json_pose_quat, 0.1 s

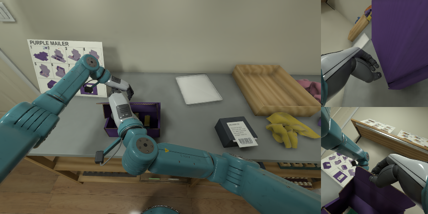R 452 156 1024, 66 42 -62, 63 14 76, 0, tips 16 43 121, 21 55 124, 4 53 123. L 619 182 882, 5 1 -100, -14 99 0, 14, tips 15 -32 124, 21 -61 125, 4 -61 125. Base. Head 0 49. Camera 150 -1 1353, 66 0 -75, 0 -100 0
{"right": {"position": [0.452, 0.156, 1.024], "rotation": [0.165, 0.520, 0.735, 0.403], "gripper": 0.000, "thumb": [0.016, 0.043, 0.121], "index": [0.021, 0.055, 0.124], "middle": [0.004, 0.053, 0.123]}, "left": {"position": [0.619, 0.182, 0.882], "rotation": [0.026, -0.070, 0.997, 0.002], "gripper": 0.014, "thumb": [0.015, -0.032, 0.124], "index": [0.021, -0.061, 0.125], "middle": [0.004, -0.061, 0.125]}, "base": [0.000, 0.000, 0.000], "head": [0.000, 0.849]}

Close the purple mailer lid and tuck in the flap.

{"right": {"position": [0.449, 0.155, 1.019], "rotation": [0.224, 0.486, 0.722, 0.439], "thumb": [0.018, 0.070, 0.106], "index": [0.019, 0.033, 0.113], "middle": [0.005, 0.046, 0.119]}, "left": {"position": [0.612, 0.173, 0.871]}}
